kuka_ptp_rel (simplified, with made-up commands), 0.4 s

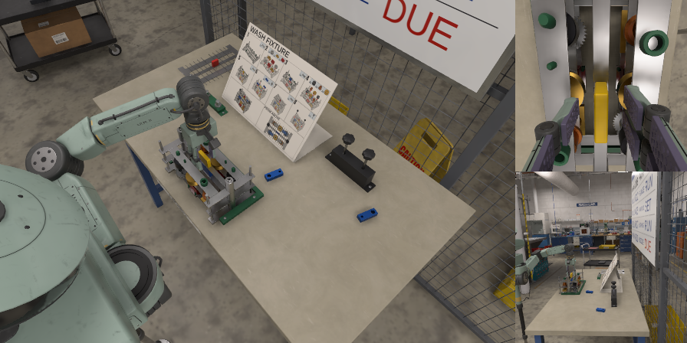R joints -95 106 72 110 -111 -101 -110, 571 256 132, -1 1 -100, -100 0 1, 44. Torso joints 610. Base. Camera 281 -343 958, 37 45 -81, 77 -64 0

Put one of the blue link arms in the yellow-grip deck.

PTP_REL {A1 7.25, A2 2.28, A3 -2.54, A4 -6.52, A5 -1.67, A6 -3.77, A7 8.93}
SET_torso({t1 -0.9})
